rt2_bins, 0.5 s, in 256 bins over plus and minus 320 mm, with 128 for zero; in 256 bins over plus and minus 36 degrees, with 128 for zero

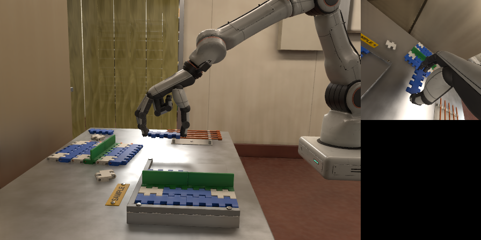R 697 210 87, 1 -1 -100, 100 0 1, 94, tips 21 8 177, 34 124 178, 9 124 178, -14 60 80, -31 59 72. Base. Camera 605 1213 315, 4 -98 -19, -100 -5 2

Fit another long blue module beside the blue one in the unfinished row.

0 95 174 127 128 128 128 106 128 128 128 128 128 128 128 128 128 128 128 128 128 128 128 128 128 128
